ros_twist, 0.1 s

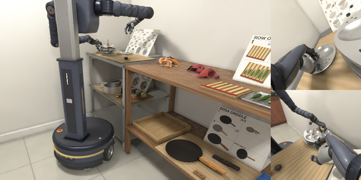R 505 -245 1085, -41 11 -91, 26 97 0, 29, tips 15 25 124, 23 69 125, 6 69 125, -10 40 66, -21 39 60. L 621 110 886, 42 -10 -90, -88 20 -43, 17, tips 14 -31 124, 24 -62 125, 6 -63 125, -10 -40 66, -22 -39 60. Base. Camera -1332 -841 1168, 91 26 -33, 28 -96 2

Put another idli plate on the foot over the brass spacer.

right_twist: {linear: {x: 0.000, y: 0.000, z: 0.000}, angular: {x: 0.00, y: 0.00, z: 0.00}}
right_gripper: {position: 0.028}
right_thumb: {thumb_x: 0.000, thumb_y: 0.000, thumb_z: 0.000}
right_index: {index_x: 0.000, index_y: 0.000, index_z: 0.000}
right_middle: {middle_x: 0.000, middle_y: 0.000, middle_z: 0.000}
right_ring: {ring_x: 0.000, ring_y: 0.000, ring_z: 0.000}
right_little: {little_x: 0.000, little_y: 0.000, little_z: 0.000}
left_twist: {linear: {x: -0.023, y: 0.006, z: 0.001}, angular: {x: 0.00, y: 0.00, z: 0.00}}
left_gripper: {position: 0.021}
left_thumb: {thumb_x: 0.000, thumb_y: 0.000, thumb_z: 0.000}
left_index: {index_x: 0.000, index_y: 0.000, index_z: 0.000}
left_middle: {middle_x: 0.000, middle_y: 0.000, middle_z: 0.000}
left_ring: {ring_x: 0.000, ring_y: 0.000, ring_z: 0.000}
left_little: {little_x: 0.000, little_y: 0.000, little_z: 0.000}
cmd_vel: {linear: {x: 0.000, y: 0.000}, angular: {z: 0.00}}
